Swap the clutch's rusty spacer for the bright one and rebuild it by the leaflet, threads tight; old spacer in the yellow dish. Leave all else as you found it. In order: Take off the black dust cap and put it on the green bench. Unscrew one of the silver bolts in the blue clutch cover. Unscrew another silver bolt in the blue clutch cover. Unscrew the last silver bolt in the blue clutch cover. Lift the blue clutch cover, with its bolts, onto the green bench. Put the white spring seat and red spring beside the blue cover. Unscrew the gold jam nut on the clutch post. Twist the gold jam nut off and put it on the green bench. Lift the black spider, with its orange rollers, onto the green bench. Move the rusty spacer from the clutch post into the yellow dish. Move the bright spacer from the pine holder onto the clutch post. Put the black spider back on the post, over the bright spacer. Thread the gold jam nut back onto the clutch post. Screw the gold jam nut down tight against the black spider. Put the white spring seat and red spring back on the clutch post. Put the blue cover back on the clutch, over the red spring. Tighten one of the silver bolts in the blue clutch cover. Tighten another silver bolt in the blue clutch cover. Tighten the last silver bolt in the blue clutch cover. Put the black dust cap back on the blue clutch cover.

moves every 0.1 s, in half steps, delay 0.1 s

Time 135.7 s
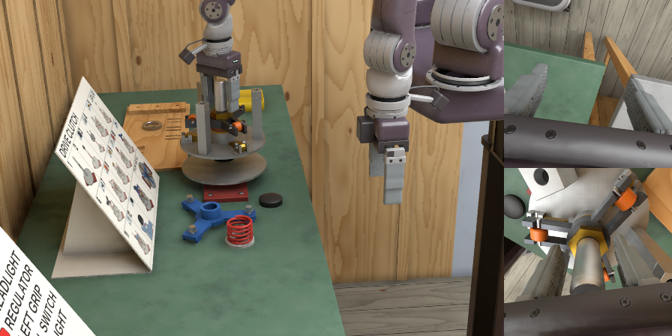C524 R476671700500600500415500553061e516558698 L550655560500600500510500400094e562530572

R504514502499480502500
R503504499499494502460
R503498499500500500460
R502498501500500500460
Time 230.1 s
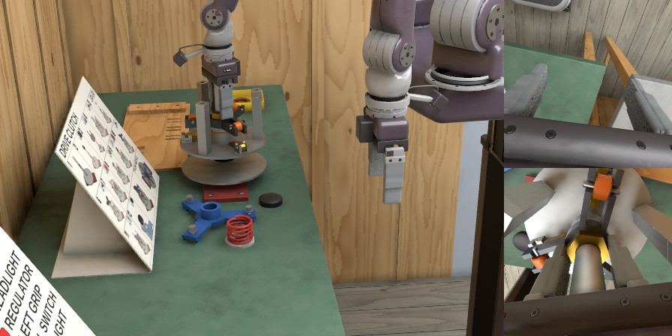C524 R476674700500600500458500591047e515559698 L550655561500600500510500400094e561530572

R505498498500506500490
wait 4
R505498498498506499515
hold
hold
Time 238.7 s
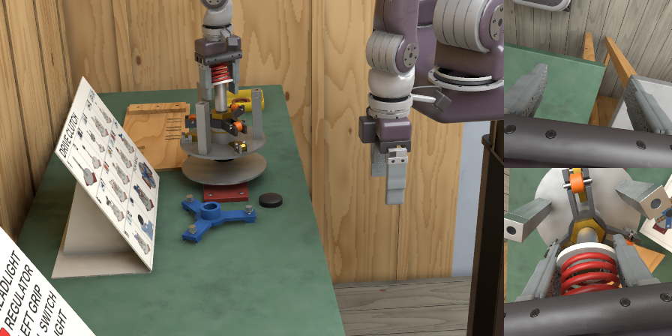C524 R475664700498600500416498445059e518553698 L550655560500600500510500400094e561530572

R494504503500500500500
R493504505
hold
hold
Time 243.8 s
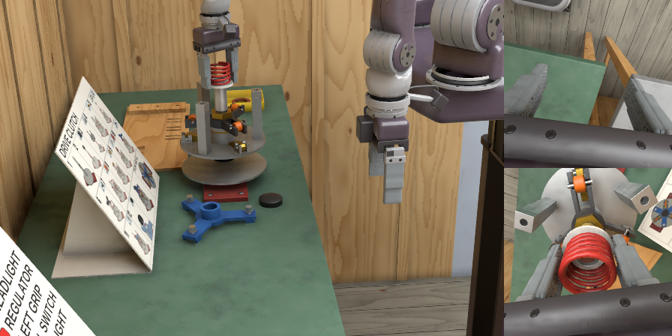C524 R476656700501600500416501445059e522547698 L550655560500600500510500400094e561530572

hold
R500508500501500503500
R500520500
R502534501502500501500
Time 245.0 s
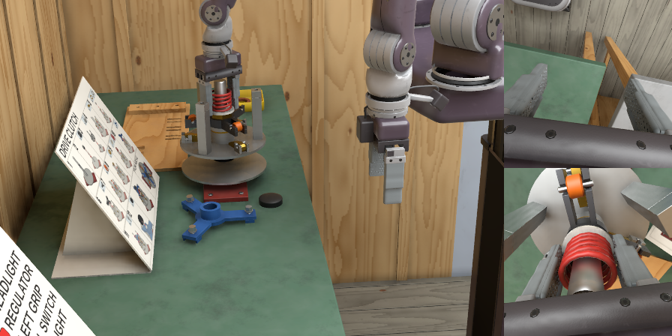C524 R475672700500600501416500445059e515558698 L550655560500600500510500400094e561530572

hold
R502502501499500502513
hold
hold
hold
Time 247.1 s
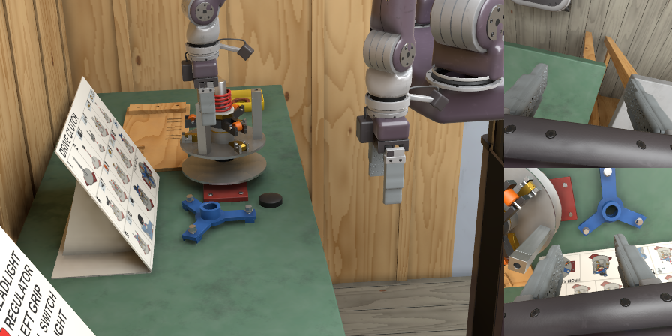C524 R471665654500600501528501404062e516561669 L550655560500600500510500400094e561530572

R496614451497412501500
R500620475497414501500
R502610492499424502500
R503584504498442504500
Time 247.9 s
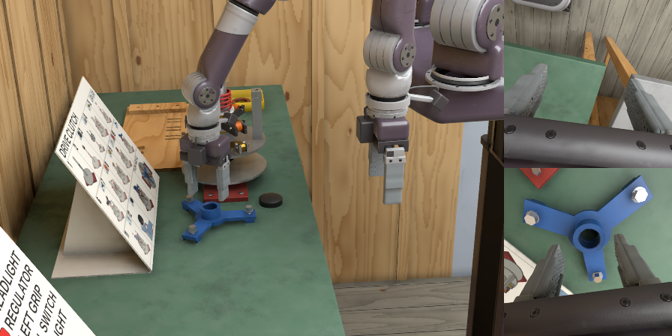C524 R470698645500600501591500459062e510588663 L550655560500600500510500400094e561530572

hold
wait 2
R503498504
hold
hold
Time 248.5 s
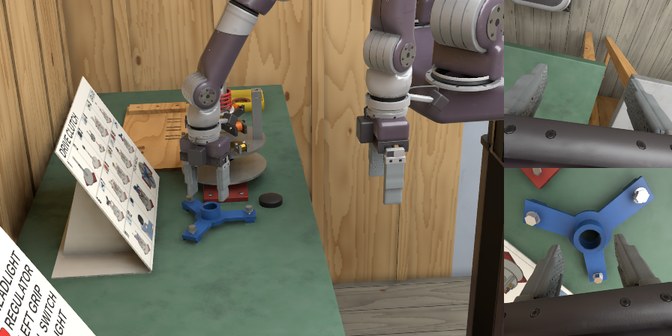C524 R470698645500600501591501459062e510588663 L550655560500600500510500400094e561530572

hold
R504520500497500501500
R507540499
R506548501498502499500
R504542502
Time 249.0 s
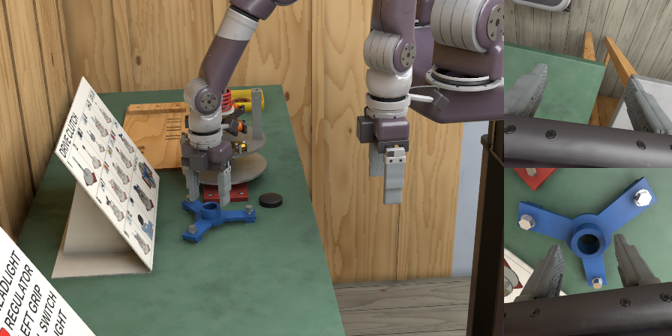C524 R470703645500600500591500459062e510591663 L550655560500600500510500400094e561530572

R502524501
R502506501
hold
hold
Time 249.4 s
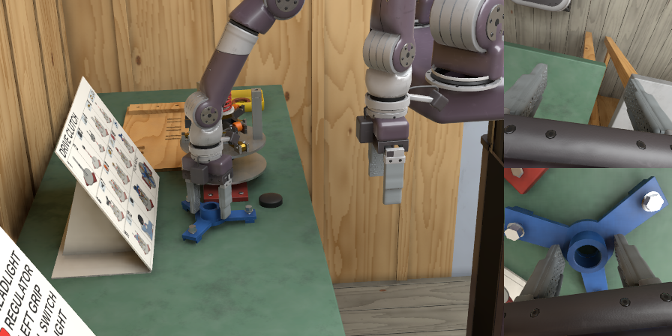C524 R471709645500600500591500458062e510597663 L550655560500600500510500400094e561530572

hold
R501500503500500500460
R501498503500500500460
R502498501500500500460
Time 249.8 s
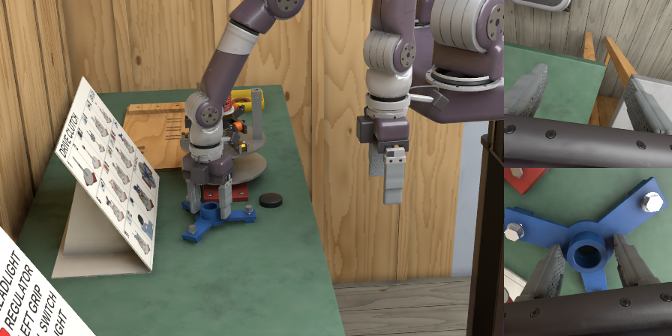C524 R470709645500600500591500458043e510597663 L550655560500600500510500400094e561530572

R502498501500500500490
R502498501500500500490
R502498501500500500490
hold
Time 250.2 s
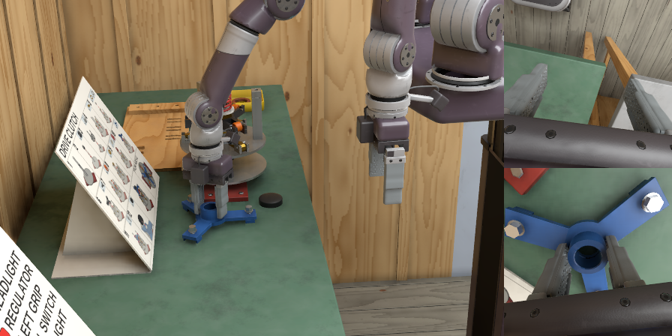C524 R471709645500600500591500458044e510597663 L550655560500600500510500400094e561530572

hold
hold
hold
R501470498
R501438494
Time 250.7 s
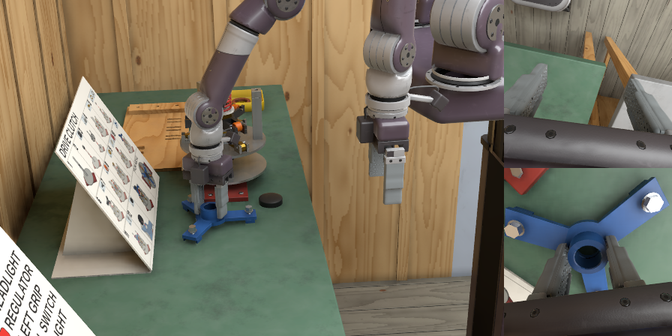C524 R471709645500600500591500458044e510597663 L550655560500600500510500400094e561530572

R499402488
R498376486
R500362491498502499500
R502360501
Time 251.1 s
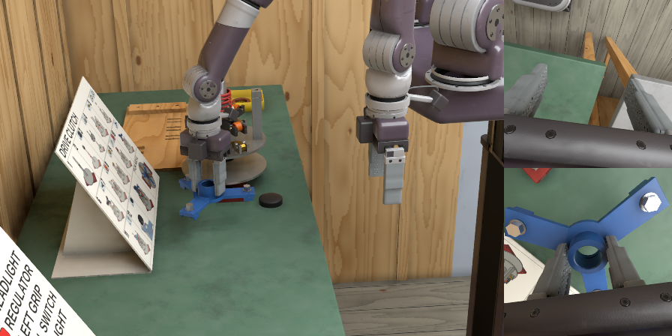C524 R470691642500600500591500458044e512581662 L550655560500600500510500400094e561530572

R503364520501502498500
R504368536501502498500
R505376559
R509390579500502500500
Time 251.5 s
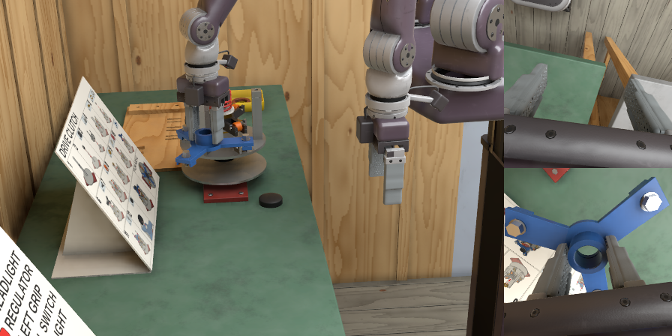C524 R471660647500600499590500456044e520554670 L550655560500600500510500400094e561530572

R511408600
R513430617501502498500
R514454629
R514476634503502499500
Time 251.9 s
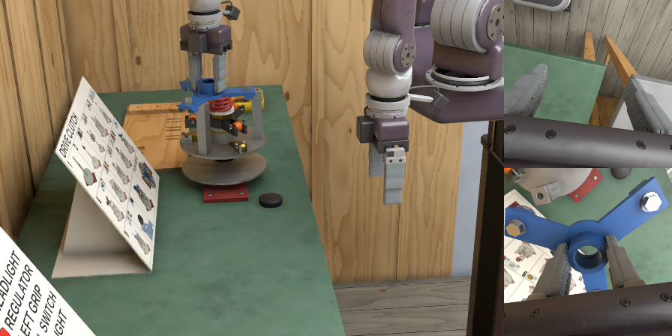C524 R473643669500600498589500455044e526542684 L550655560500600500510500400094e561530572

R514498634
R514516625502502501500
R513530592500502500500
R510532559
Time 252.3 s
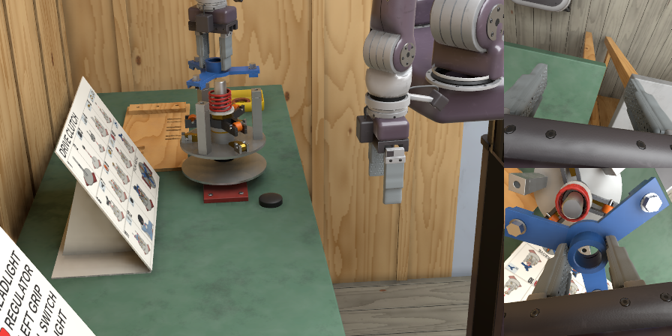C524 R475643693500600499589500454044e527540694 L550655560500600500510500400094e561530572

R506520528
R503506508
hold
hold
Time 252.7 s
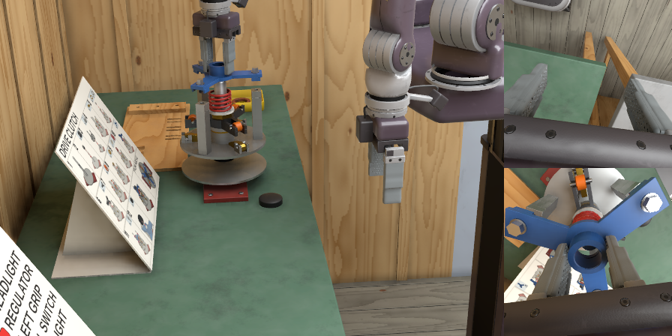C524 R475649700500600499589500454044e525543698 L550655561500600500510500400094e561530572

hold
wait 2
R503496499
hold
hold
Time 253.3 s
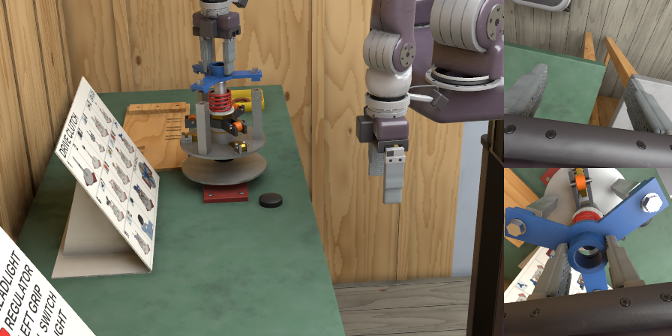C524 R476648700500600499589500454044e525543698 L550655561500600500510500400094e561530572

hold
R504506500
R504514500500498500500
R504518500
R502518501
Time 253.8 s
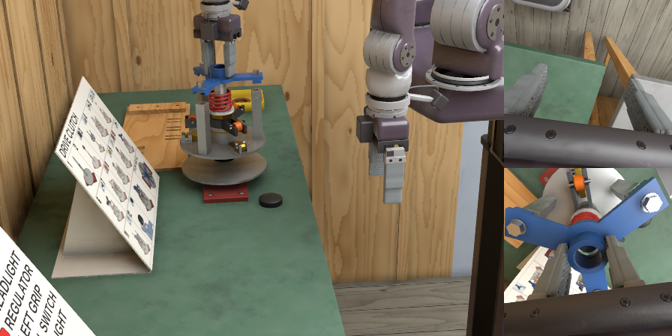C524 R476650700500600499589499454044e525544698 L550655560500600500510500400094e561530572

R502518501
R502516501
R502516501
R503516499
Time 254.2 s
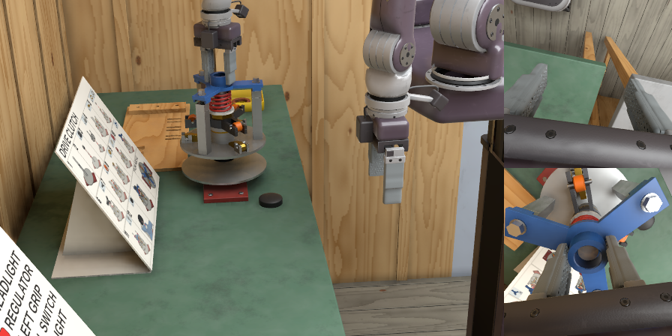C524 R476655700500600499589500455044e523546698 L550655560500600500510500400094e561530572

R503508499
hold
hold
R504504502500500500516
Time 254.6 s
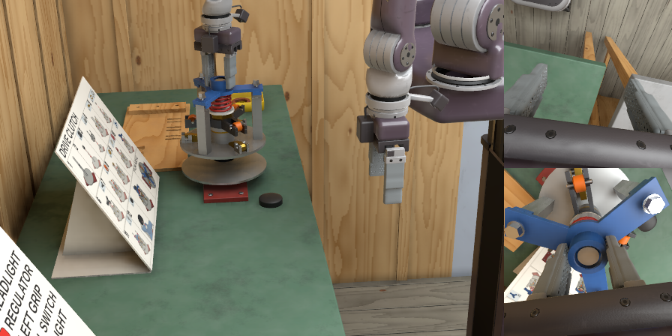C524 R476657700500600499589500455044e522548698 L550655560500600500510500400094e561530572

hold
hold
hold
R503494499
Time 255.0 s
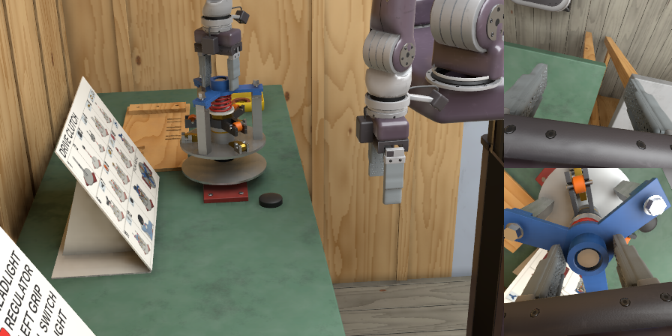C524 R476658700500600499589500455060e522548698 L550655560500600500510500400094e561530572

R503476499
R502460501500498500500
R499458506500486500500
R493462514500470500500
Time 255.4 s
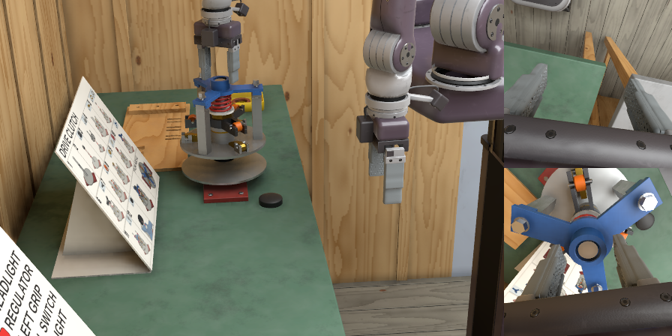C524 R476652700500600499590500456060e524545698 L550655560500600500510500400094e561530572

R481474533500442500500
R469486551500418500469
R464498560500408500500
R465504558500408500500
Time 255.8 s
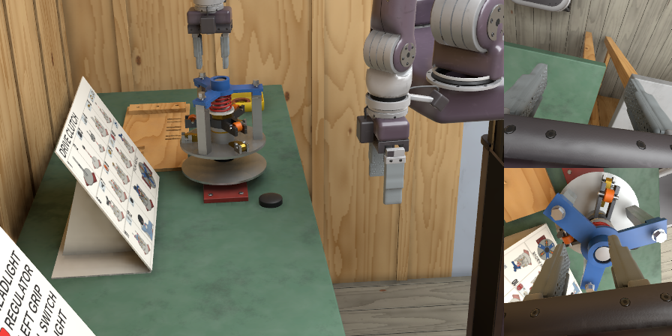C524 R471648708500600499600500502033e523545701 L550655560500600500510500400094e561530572

R471512546502420501500
R481518533502438501500
R491512518501464503500
hold
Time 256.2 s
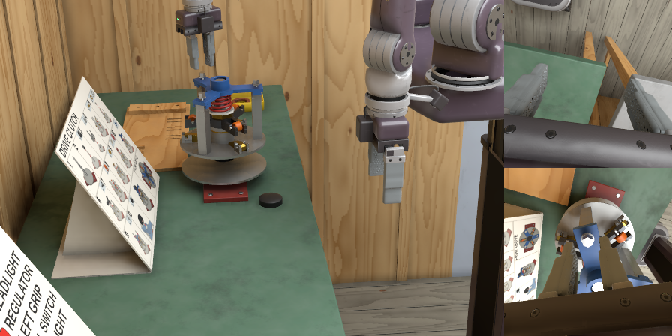C524 R465651717501600500585499553029e519551706 L550655561500600500510500400094e561530572

hold
hold
R504508497500516500495
R504516497500530500500
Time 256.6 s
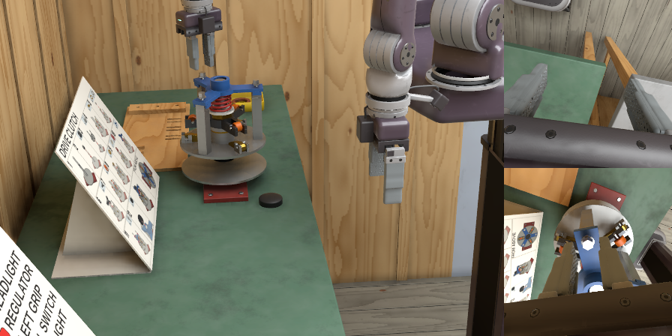C524 R465651717500600500584500554029e518551707 L550655560500600500510500400094e561530572

R504520497500524500500
R504520500500512500500
R504512500
R503502499500502500476
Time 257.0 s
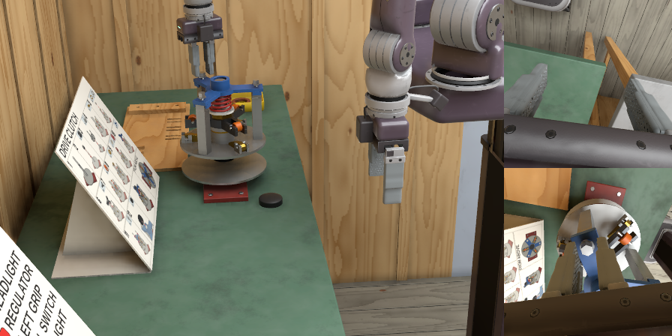C524 R465655717500600500591500541024e517553707 L550655561500600500510500400094e561530572

R503498499500500500500
hold
hold
R503498499500508500500
R503498499500546500500
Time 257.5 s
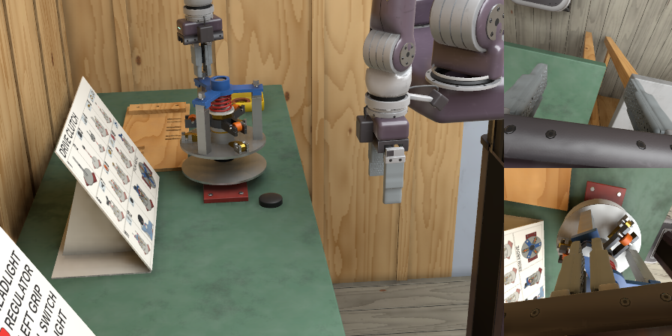C524 R465656717500600500591500540012e517553707 L550655561500600500510500400094e561530572

R503498499500588500500
R503498499500610500500
R503498499500614500500
R504498500501614498500
